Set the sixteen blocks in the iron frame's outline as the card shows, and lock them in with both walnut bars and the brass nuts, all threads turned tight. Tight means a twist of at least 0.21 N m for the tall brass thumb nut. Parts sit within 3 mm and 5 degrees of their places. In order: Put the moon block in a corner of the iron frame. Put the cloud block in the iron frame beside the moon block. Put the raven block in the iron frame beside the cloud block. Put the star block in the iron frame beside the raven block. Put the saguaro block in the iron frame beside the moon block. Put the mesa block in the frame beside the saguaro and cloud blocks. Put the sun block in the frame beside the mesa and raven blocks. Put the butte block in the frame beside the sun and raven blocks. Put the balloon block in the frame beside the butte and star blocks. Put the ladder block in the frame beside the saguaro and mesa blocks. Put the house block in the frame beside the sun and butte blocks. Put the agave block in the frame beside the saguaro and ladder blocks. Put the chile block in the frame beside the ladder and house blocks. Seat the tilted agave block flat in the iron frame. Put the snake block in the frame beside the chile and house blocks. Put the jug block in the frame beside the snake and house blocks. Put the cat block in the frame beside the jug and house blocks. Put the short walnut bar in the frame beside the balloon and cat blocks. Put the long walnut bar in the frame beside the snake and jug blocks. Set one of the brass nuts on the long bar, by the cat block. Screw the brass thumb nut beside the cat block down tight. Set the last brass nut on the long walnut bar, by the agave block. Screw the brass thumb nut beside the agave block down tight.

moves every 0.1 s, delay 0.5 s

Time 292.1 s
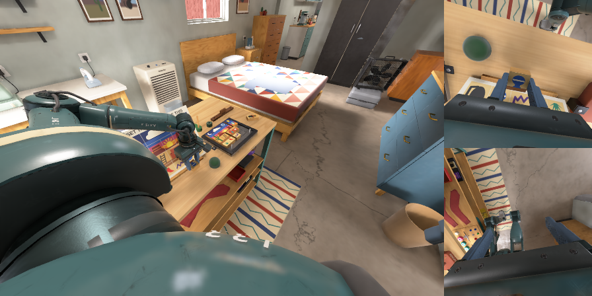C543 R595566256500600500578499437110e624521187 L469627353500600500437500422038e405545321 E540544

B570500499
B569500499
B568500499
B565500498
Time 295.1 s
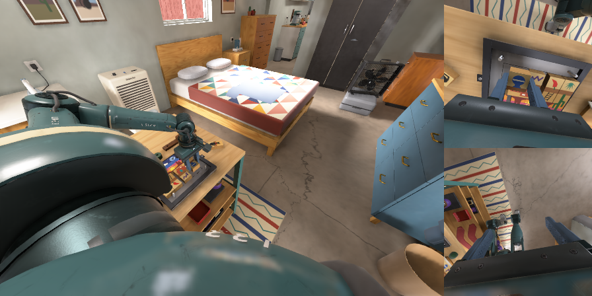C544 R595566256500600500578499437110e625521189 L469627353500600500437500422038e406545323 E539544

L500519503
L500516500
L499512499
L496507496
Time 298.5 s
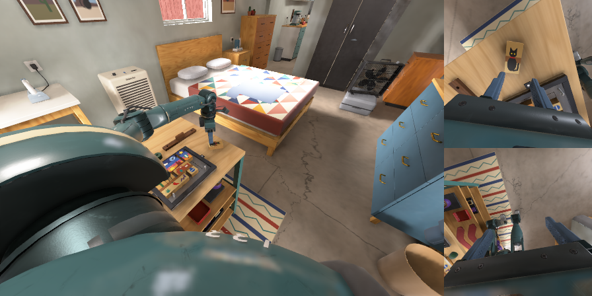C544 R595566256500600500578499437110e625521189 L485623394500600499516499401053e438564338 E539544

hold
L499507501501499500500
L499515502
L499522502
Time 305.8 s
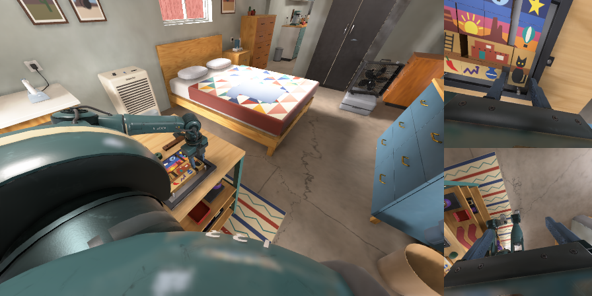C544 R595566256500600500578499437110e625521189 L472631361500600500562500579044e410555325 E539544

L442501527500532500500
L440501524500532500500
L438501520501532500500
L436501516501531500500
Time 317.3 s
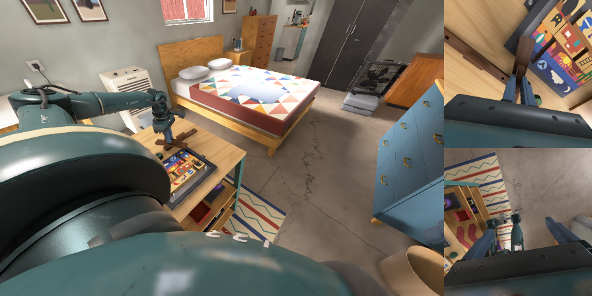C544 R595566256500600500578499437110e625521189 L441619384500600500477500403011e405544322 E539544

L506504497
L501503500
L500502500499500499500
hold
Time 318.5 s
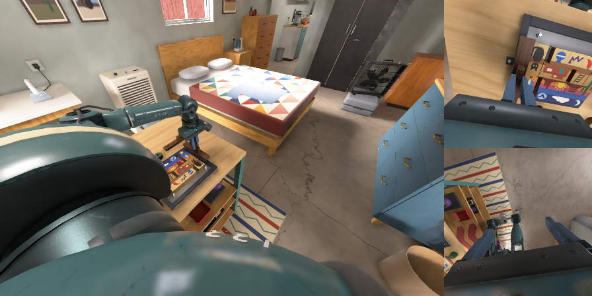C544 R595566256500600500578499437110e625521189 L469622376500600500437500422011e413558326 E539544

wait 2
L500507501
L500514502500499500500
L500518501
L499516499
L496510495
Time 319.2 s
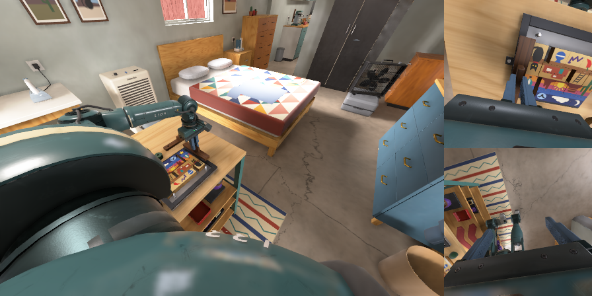C544 R595566256500600500578499437110e625521189 L468622376500600500437500422011e413557326 E539544

L493504491
L492500490
L493499491
L496499495
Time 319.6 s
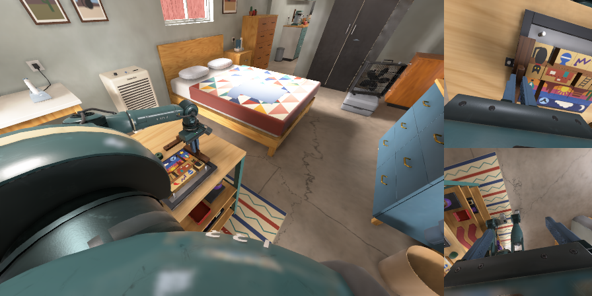C544 R595566256500600500578499437110e625521189 L468627377500600500438500422011e414559326 E539544

L498501497
L498505498
L498508499
L497508500
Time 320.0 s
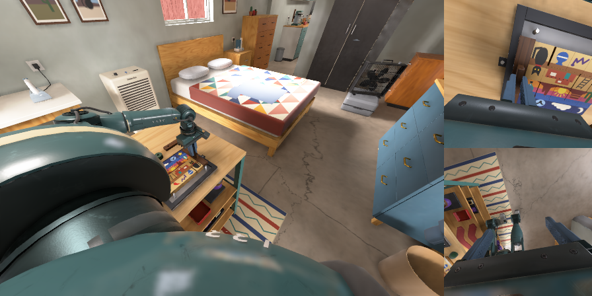C544 R595566256500600500578499437110e625521189 L466629374500600500438500422011e411557325 E539544

L495506502
L496505501
L497506500
hold
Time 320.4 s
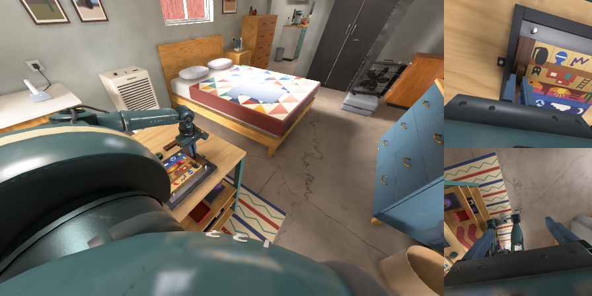C544 R595566256500600500578499437110e625521189 L465630373501600501437501422011e410556324 E539544

hold
hold
L498502500500499501510
L499500500500500501508
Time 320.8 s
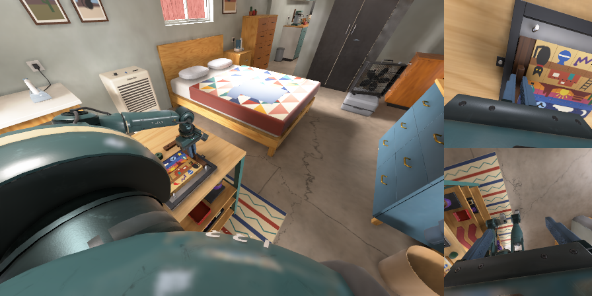C544 R595566256500600500578500437110e625521189 L465632374501600500437501422011e410557325 E539544

L501495500
L503490500500500499500
L502485500500500499500
L500481501
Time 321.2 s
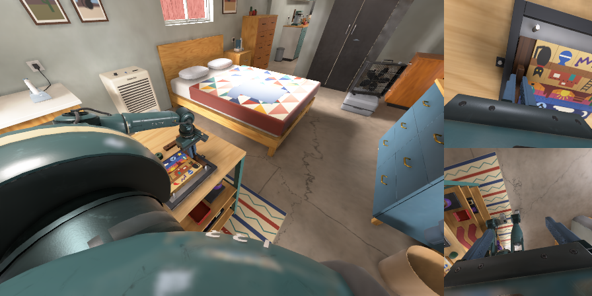C544 R595567256500600500578500437110e625521189 L465633373501600501437501422011e411558325 E539544

L499479502500499500500
L498479504500495500507
L493478512501487499500
L489477520502478497500
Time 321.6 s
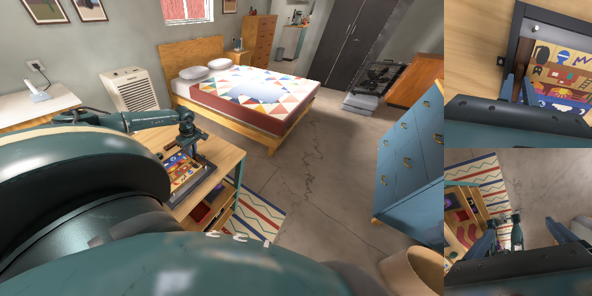C544 R595566256500600500578499437110e625521189 L465630373501600501437501422019e410557324 E539544

L483476529502468496500
L479476537503460495500
L477483541503456493500
L477493541502455492500
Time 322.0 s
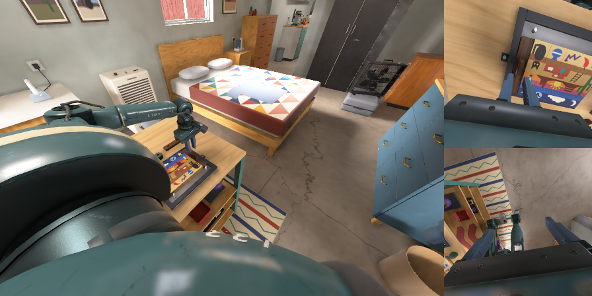C544 R595566256500600500578499437110e625521189 L464621375501600501441502419025e409553324 E539544

L477507541501455491500
L477519541501456491500
L478526538500459491500
L481527533500465492500
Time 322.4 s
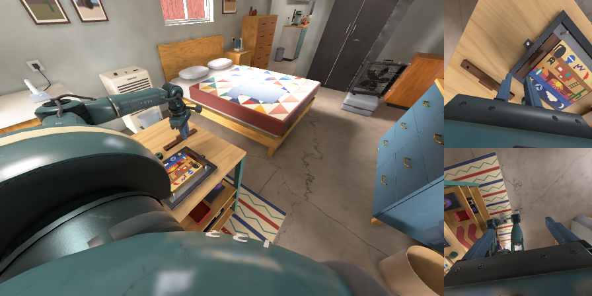C544 R595566256500600500578499437110e625521189 L457611388506600507488508401026e408550324 E539544

L487523524500475494500
L492518515500484497500
L496512508501492499500
L498507503
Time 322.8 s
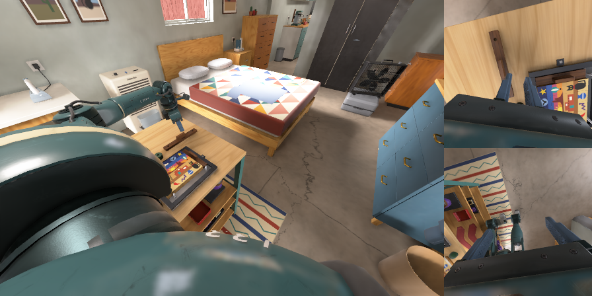C544 R595566256500600500578499437110e625521189 L447615405513598514552506415026e412555327 E539544

hold
L500501500500500500500
hold
hold
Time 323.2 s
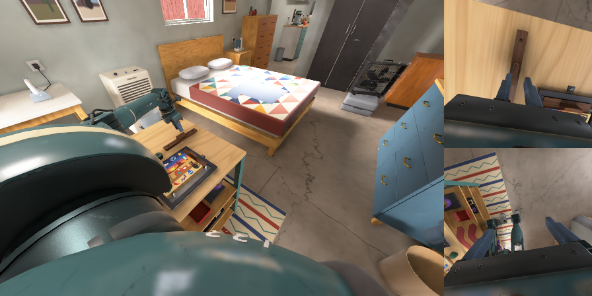C544 R595566256500600500578499437110e625521189 L441624414515597518577499436026e420562330 E539544

hold
L499505500
L498511500
L498516500
L499518500
L500516500
L500513500
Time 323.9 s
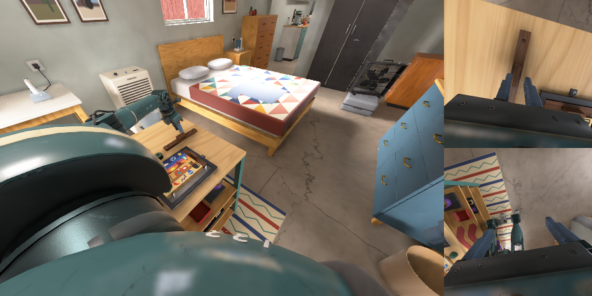C544 R595566256500600500578499437110e625521189 L441625414515597519578500437026e421563330 E539544

L500507500
L500503500
L500501500
hold
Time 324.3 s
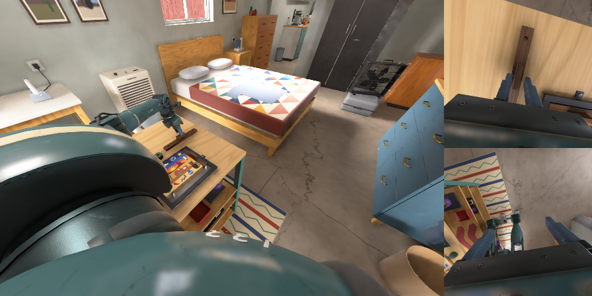C544 R595566256500600500578499437110e625521189 L440631414515597519578500437026e423565331 E539544

hold
L500500500500500500474
hold
hold
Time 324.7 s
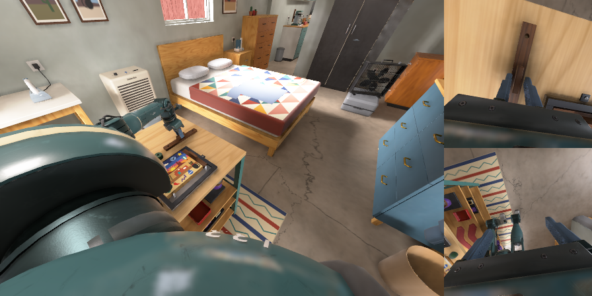C544 R595566256500600500578499437110e625521189 L441635414515597519578500437026e424566331 E539544

hold
L500499500
L501495500
L501489500
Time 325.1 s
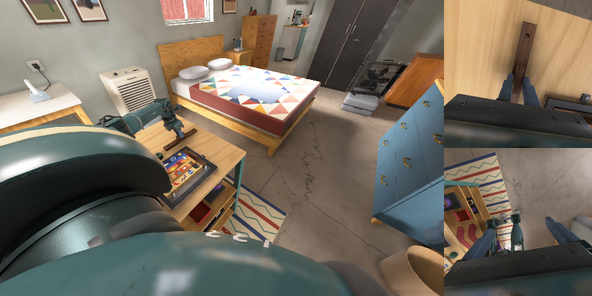C544 R595566256500600500578499437110e625521189 L441635414515597519578500437021e424566331 E539544

L500481500
L499474500
L500471499500501500500
L501471497500504501500
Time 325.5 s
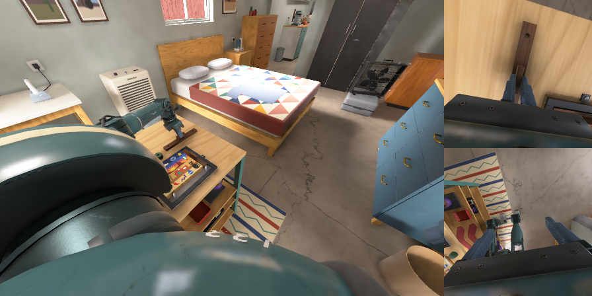C544 R595566256500600500578499437110e625521189 L441635414515597519578500437011e424566331 E539544

L503475491500511503500
L506479484500519505500
L509484474500530507500
L512486467500539509500
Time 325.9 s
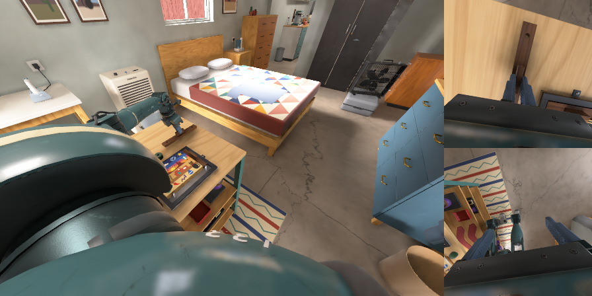C544 R595566256500600500578499437110e625521189 L441626414515597519578500437011e421563330 E539544

L513487461499544510500
L514487460498546510500
L514488459498548508500
L514488459497548507500
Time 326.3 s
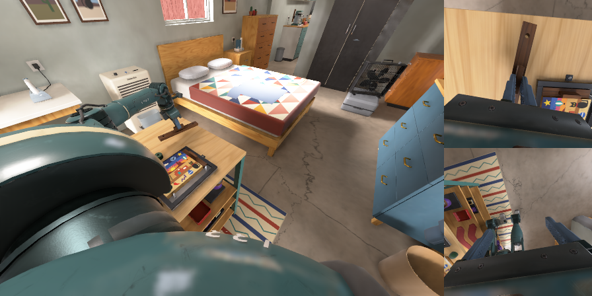C544 R595566256500600500578499437110e625521189 L443616409513598516563504422011e416558329 E539544

L513490460496548507500
L514493460495548506500
L514499460494548505500
L514504460493548504500
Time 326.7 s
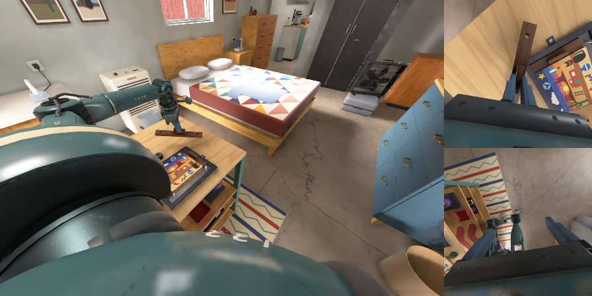C544 R595566256500600499578499437110e625521189 L448610393506599509502508400011e408549324 E539544

L514509460492548502500
L514512460492548501500
L514512460491547500500
L514512460490547500500
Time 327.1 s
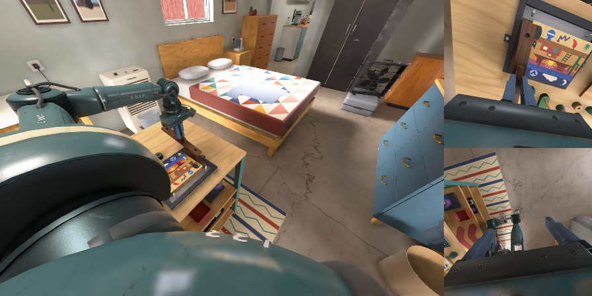C544 R595566256500600499578499437110e625521189 L454607376500600500436500423011e404541321 E539544

L513513462490546499500
L512513464490543498500
L510512471491534497500
L508511479493525498500
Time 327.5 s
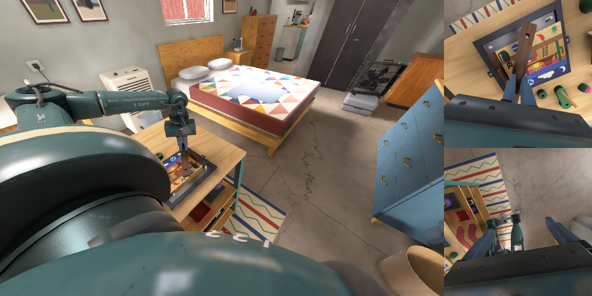C544 R595566256500600499578499437110e625521189 L460610361494600492403492475011e404541321 E539544

L504508488496514499500
L502505495498506499500
L501503499
L500503500500500500500
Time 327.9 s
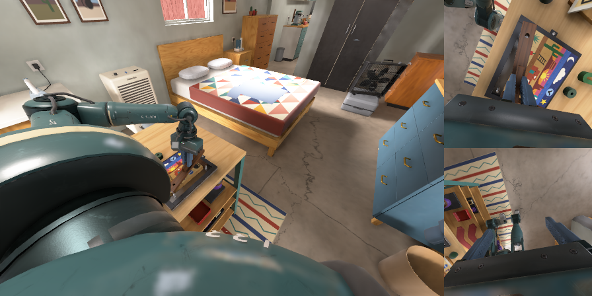C544 R595566256500600500578499437110e625521189 L466616343486598484412496548011e406547322 E539544

L500503500
L500502500
L500501500
hold
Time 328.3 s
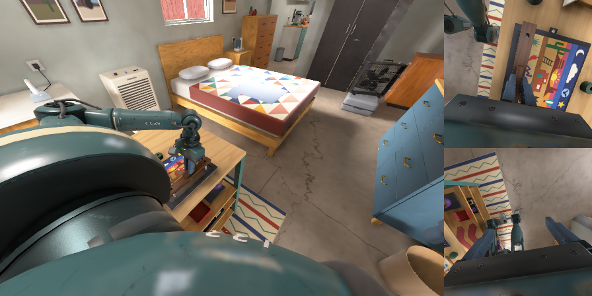C544 R595566256500600500578499437110e625521189 L468619339485597481422500563011e407551323 E539544

hold
L500500500
hold
hold
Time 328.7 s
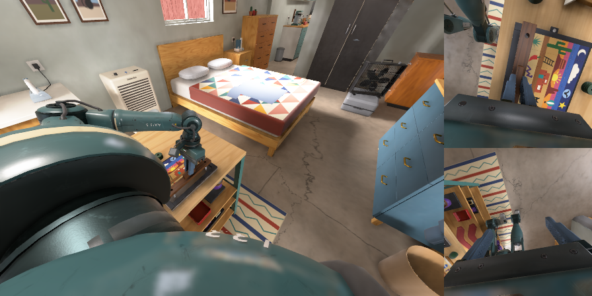C544 R595566256500600500578499437110e625521189 L468621339485597481422500563011e407551323 E539544

L501503501
L502507501
L502507501
L501504501
hold
L500501500
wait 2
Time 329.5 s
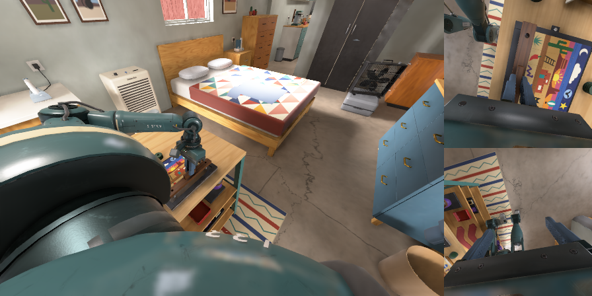C544 R595566256500600500578499437110e625521189 L468622339485597481422500563011e408553323 E539544

hold
L500500500
L499502500
L499504500
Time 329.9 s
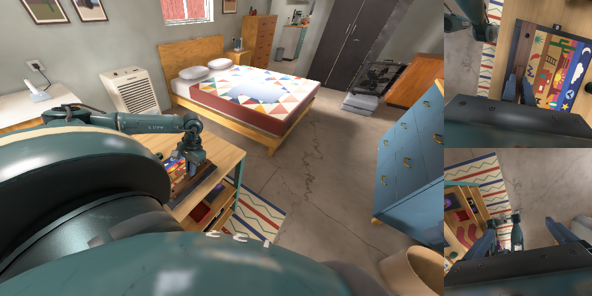C544 R595566256500600500578499437110e625521189 L468623339485597481422500563011e408553323 E539544

L500505500
L501504499
L501503499
L501504499
L501505499
L501504499
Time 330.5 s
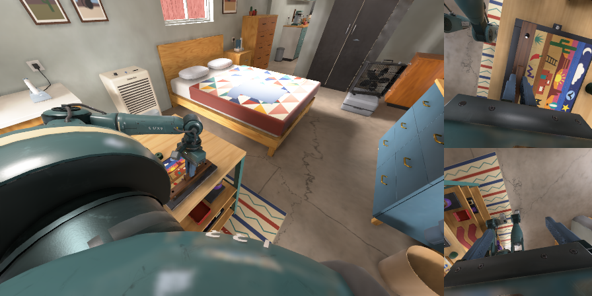C544 R595566256500600500578499437110e625521189 L468624339485597481422500563011e408554323 E539544

hold
hold
hold
L500501501501500498500
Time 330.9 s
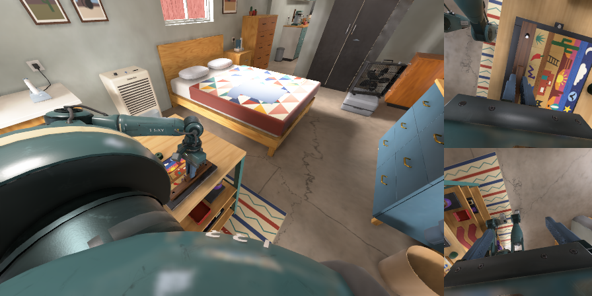C544 R595566256500600500578499437110e625521189 L468626339484597481422500563011e409555323 E539544

L499502503503500497500
L499503503
L500505502
L500505498501500499500
L500503495
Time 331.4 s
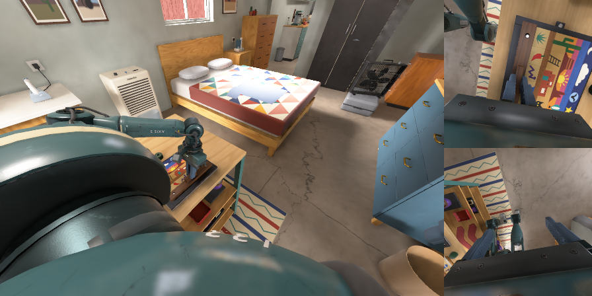C544 R595566256500600500578499437110e625521189 L468627339484597481422499563011e409555323 E539544

L500503495
L501505496499500501500
L501506498497500501500
L501507498496500502500
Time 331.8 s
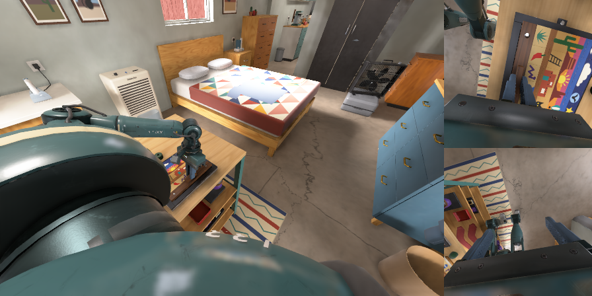C544 R595566256500600500578499437110e625521189 L468629340486598483422500563011e408554323 E539544

L501506499
L501505499497500501500
L500504499
hold
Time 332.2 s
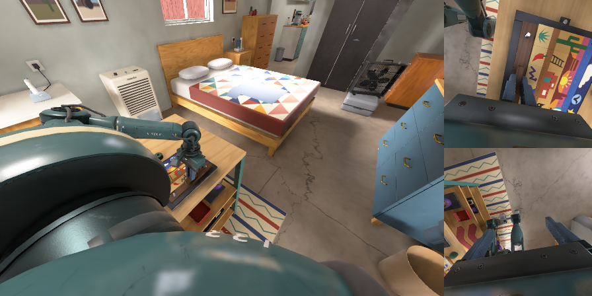C544 R595566256500600500578499437110e625521189 L468630339487598486422499563011e408554323 E539544

hold
L500502499500500500510
L500500500500500500508
L500495500
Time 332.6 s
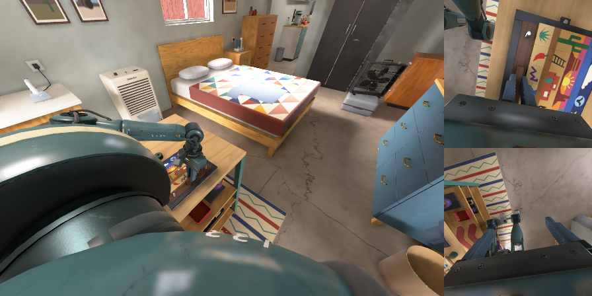C544 R595566256500600500578499437110e625521189 L468632339484597482422499563011e409558323 E539544

L499489500
L499484500
L500480501
L499480502501498501500
L497482504502494502523
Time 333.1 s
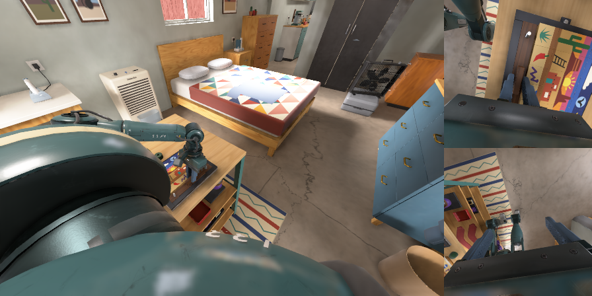C544 R595566256500600500578499437110e625521189 L468632339484597481422500563019e409558323 E539544

L494487511504486503500
L489493518507477505500
L484498525510466507500
L480501530513458508500
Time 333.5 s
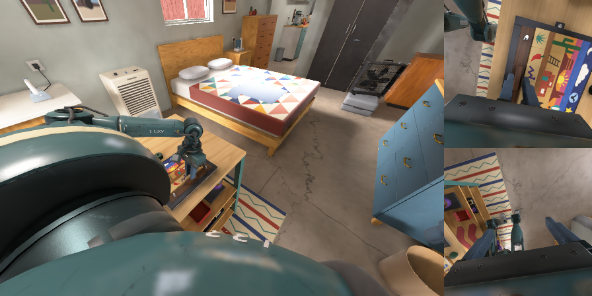C544 R595566256500600500578499437110e625521189 L468626339485597482422500563019e408554323 E539544

L476502533515455507500
L474502533516454506500
L472502532516454505500
L470503531517454504500
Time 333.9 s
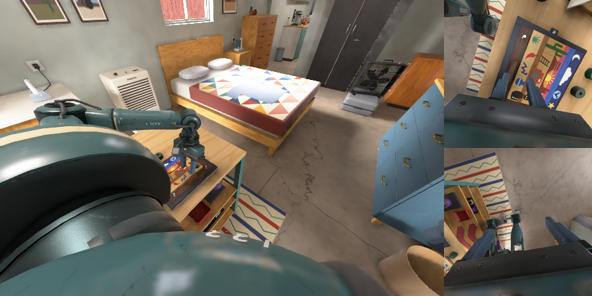C544 R595566256500600500578499437110e625521189 L465620344483597485412492546041e407550323 E539544

L469503530517454503500
L467502529517454501500
L465502527518454500500
L463501526518454499500
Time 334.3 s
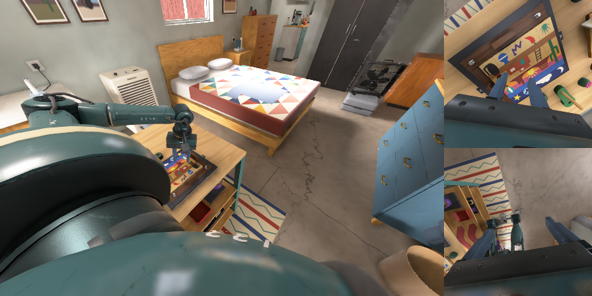C544 R595566256500600500578499437110e625521189 L455621357481598493404480482042e405546322 E539544

L462502525518454498500
L460502524518454497500
L459502522519455495500
L457501520520455494500
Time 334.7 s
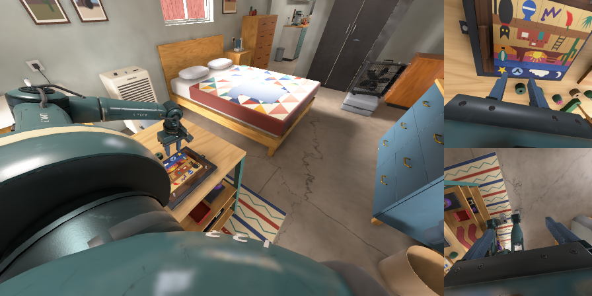C544 R595566256500600500578499437110e625521189 L444622368478598502433486427042e403540320 E539544

L455501518520456493500
L454502517520456492500
L453502515520456491500
L452501514520456490500
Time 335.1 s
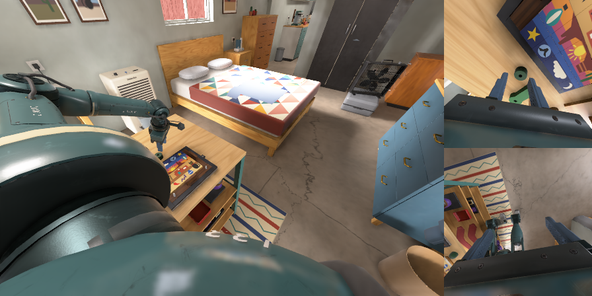C544 R595566256500600500578499437110e625521189 L426623380475596513502514401042e402534319 E539544

L450501512520457488500
L449501509521457487500
L448501507522458487500
L448501505521459486500
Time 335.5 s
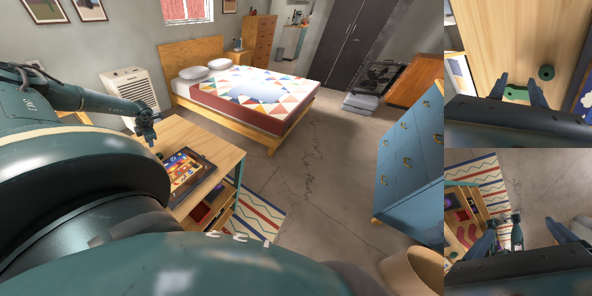C544 R595566256500600500578500437110e625521189 L409623387473594522556534424042e401529317 E539544

L452501503520463486500
L459501502517469487500
L470501501512478491500
L482500501508486495500
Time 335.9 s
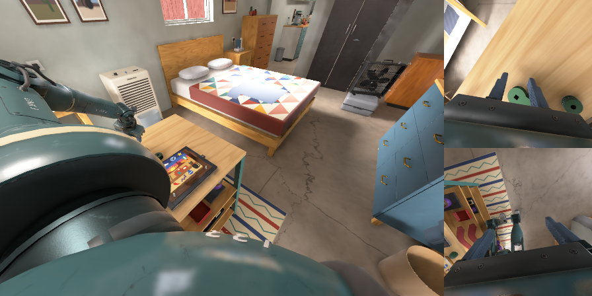C544 R595566256500600500578500437110e625521189 L386624393470590533594534494042e401527317 E539544

L492500500504493498500
L497500500
hold
hold
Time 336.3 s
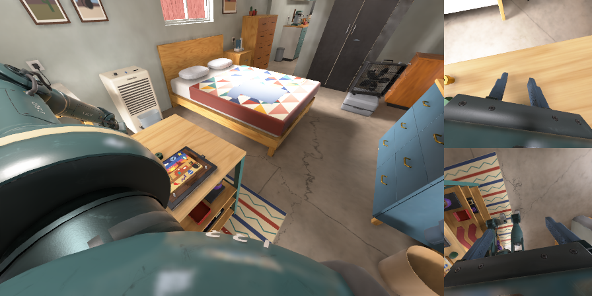C544 R595566256500600500578500437110e625521189 L365624394468585541586508551042e401530316 E539544

B500500501
B503500511
B509499527
B516498545
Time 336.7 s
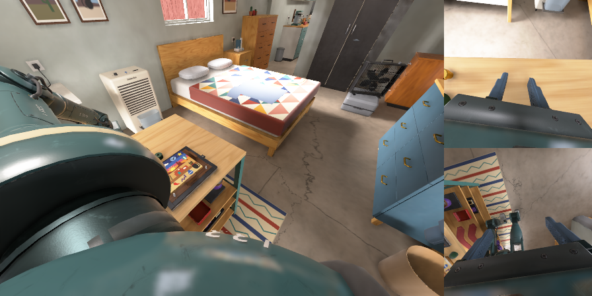C544 R595566256500600500578499437110e625521189 L360624395466584543578500562042e401531317 E539544

B520498557
B521499561
B520499557
B516499546
B510499528
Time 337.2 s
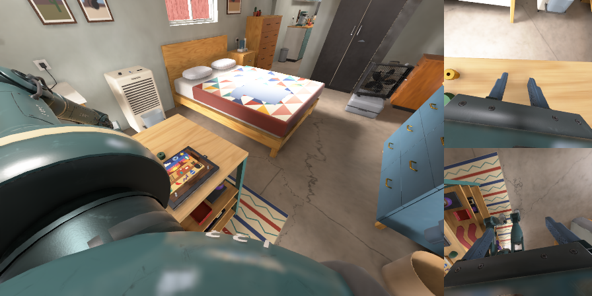C543 R595566256500600500578500437110e625521189 L361624395466584543579500562042e401531317 E539544

hold
hold
hold
hold
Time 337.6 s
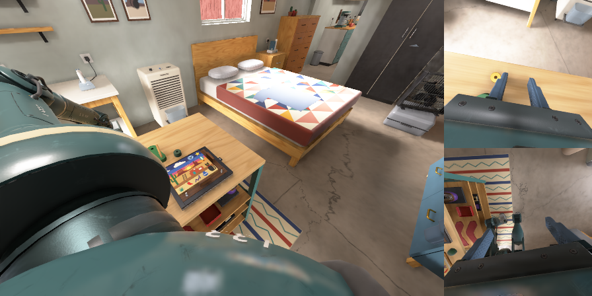C544 R595566256500600499578499437110e625521189 L360624394466584543579500562042e401531317 E539544

hold
hold
L497507498
L495515496
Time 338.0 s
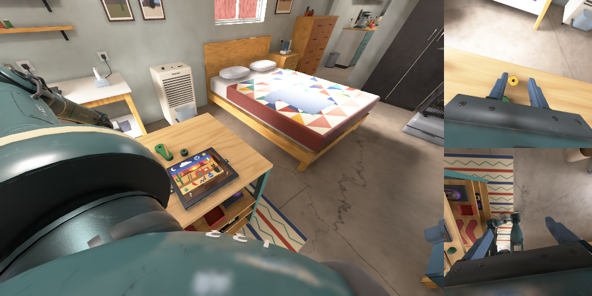C544 R595566256500600499578499437110e625521189 L361624395466584543579500562042e401531317 E539544

L496522497
L498524499
L500522500
L500517500
